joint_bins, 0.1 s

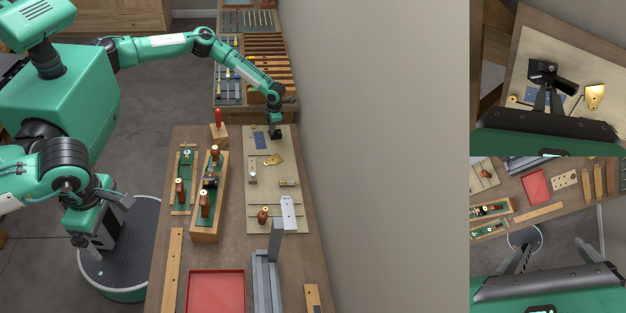R joints 14 118 10 118 126 -97 29, 376 -438 523, 0 0 -100, 0 -100 0, 110. L joints 82 38 -110 60 98 -65 40, 720 366 75, 1 -2 -100, 31 -95 2, 10. Torso joints 687. Base. Camera 687 -718 1116, -9 65 -76, 99 12 -1

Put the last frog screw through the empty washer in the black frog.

128 128 128 128 128 128 128 255 126 127 128 126 128 129 127 1 128 128 128 128
